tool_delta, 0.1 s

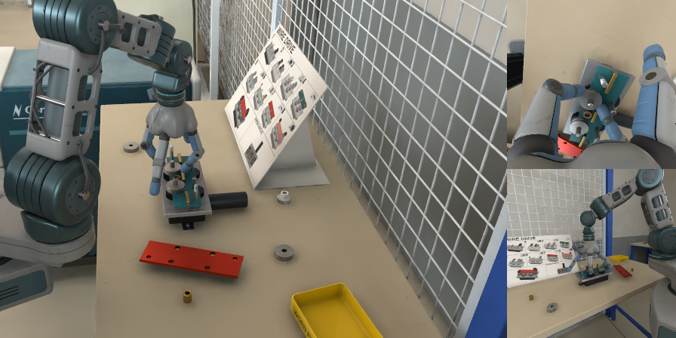R -143 690 1064, 0 100 0, 98 0 -22, 34, tips 0 -27 157, 112 0 148, 0 26 157, -113 0 147. Base. Camera 773, 3 54 84, 100 -6 0

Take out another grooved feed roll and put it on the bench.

R500500499500500500485t500508497i493500505m500487495r507500505 B500500500
